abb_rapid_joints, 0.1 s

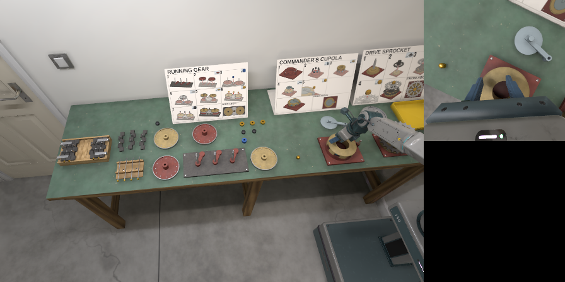R joints 10 40 -62 110 -125 -43 -40, 356 -442 92, 14 -25 -96, -86 -51 1, 51. Torso joints 522. Base. Camera 988 168 1127, -3 -53 -84, -100 9 -3
MoveAbsJ [10.0,39.6,-61.7,110.1,-125.1,-42.9,-40.3], vmax, fine, tool0;
g_MoveTo 50.6;
Set_torso [522.4];
Set_base [0.0,0.0,0.0];

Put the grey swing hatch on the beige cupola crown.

MoveAbsJ [20.2,37.2,-54.1,109.5,-117.1,-36.4,-57.2], vmax, fine, tool0;
Set_base [-0.2,0.0,0.0];
